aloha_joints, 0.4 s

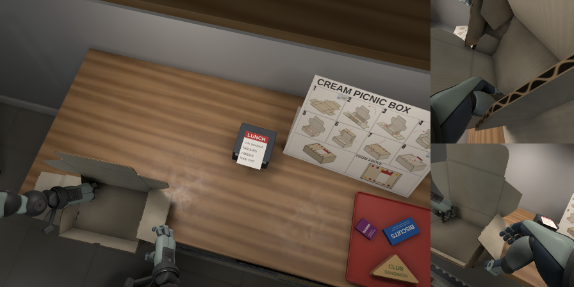R joints 86 68 91 136 40 29 -27, 446 -124 977, 9 56 -83, 99 0 10, 57, tips 12 5 104, 18 74 105, 3 74 105, -10 74 102. L joints 124 12 7 108 -17 14 -76, 530 138 876, 29 15 -95, -50 87 -1, 0, tips 12 -32 105, 17 -40 105, 6 -42 103, -10 -42 101. Torso joints 736. Base. Camera 406 -318 1952, 35 11 -93, 30 -95 0
[2.157, 0.208, 0.122, 1.878, -0.299, 0.237, -1.319, 0.00, 0.012, -0.032, 0.105, 0.017, -0.040, 0.105, 0.006, -0.042, 0.103, -0.010, -0.042, 0.101, 1.498, 1.184, 1.584, 2.366, 0.697, 0.505, -0.468, 0.70, 0.012, 0.005, 0.104, 0.018, 0.074, 0.105, 0.003, 0.074, 0.105, -0.010, 0.074, 0.102, 0.736, 0.000, 0.000, 0.000]

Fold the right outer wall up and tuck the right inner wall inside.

[2.113, 0.206, 0.120, 1.848, -0.301, 0.225, -1.325, 0.00, 0.019, -0.075, 0.075, 0.015, -0.016, 0.090, 0.004, -0.035, 0.098, -0.010, -0.039, 0.100, 1.299, 1.243, 1.472, 2.445, 0.405, 0.844, -0.450, 0.86, 0.012, -0.002, 0.104, 0.018, 0.081, 0.105, 0.003, 0.081, 0.105, -0.010, 0.081, 0.102, 0.735, 0.000, 0.000, 0.000]
